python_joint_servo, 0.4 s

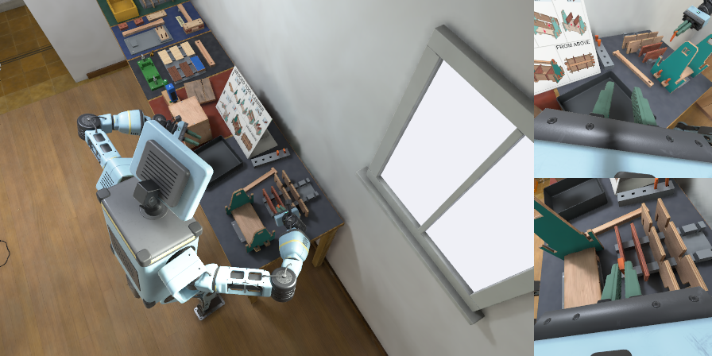R joints 105 49 -114 93 -42 31 -67, 531 -159 160, 19 74 -65, 97 -25 0, 8. L joints 60 97 -66 117 -26 27 -81, 421 367 239, 56 -68 -47, -77 -64 0, 30. Torso joints 486. Base. Camera 30 -698 1791, 30 38 -87, 78 -62 0
right.servo_j([1.838, 0.860, -1.984, 1.626, -0.729, 0.550, -1.165])
right.gripper.move(0.008)
left.servo_j([1.055, 1.701, -1.159, 2.043, -0.457, 0.472, -1.407])
left.gripper.move(0.030)
torso.move(0.486)
base.move(0.000, 0.000, 0.000)

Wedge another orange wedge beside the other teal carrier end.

right.servo_j([1.757, 1.128, -1.921, 1.724, -0.670, 0.686, -1.399])
right.gripper.move(0.000)
left.servo_j([1.053, 1.700, -1.159, 2.042, -0.459, 0.472, -1.405])
